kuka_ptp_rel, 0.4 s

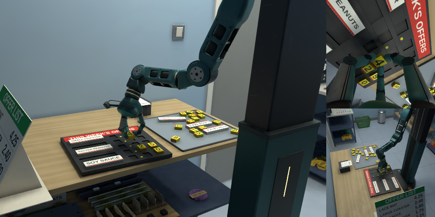R joints -25 15 72 34 -84 83, 420 213 852, 13 -5 -99, 45 -88 11, 26, tips 0 -22 152, 16 9 151, -20 12 152. Torso joints 827. Base. Camera -674 781 1377, 79 -52 -32, -54 -84 5

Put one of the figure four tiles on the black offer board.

PTP_REL {A1 -4.44, A2 -2.82, A3 0.53, A4 4.69, A5 5.73, A6 10.31}
GRIP(10.8)
